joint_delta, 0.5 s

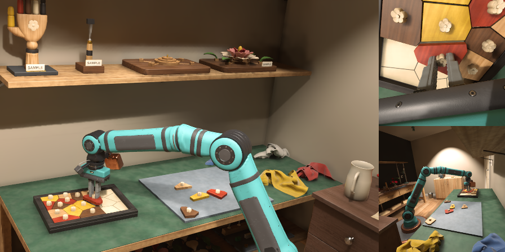R joints -30 26 79 0 74 88, 796 423 61, 0 0 -100, 85 53 0, 17. Camera -676 1107 896, 76 -58 -30, -58 -81 10

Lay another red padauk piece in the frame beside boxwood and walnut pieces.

R500503508500489500483
